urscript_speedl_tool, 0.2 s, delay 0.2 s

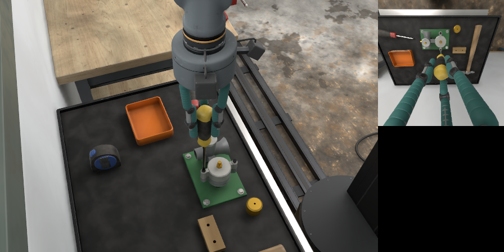R 17 571 456, 1 100 -2, 87 -2 -49, 31. Base. Camera 1775, -2 78 62, 100 2 0

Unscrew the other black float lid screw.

speedl(in_tool([-0.002, 0.001, 0.000, -0.04, 0.04, -2.20]), a=5)
rq_move(253)
set_base([0.000, 0.000, 0.00])
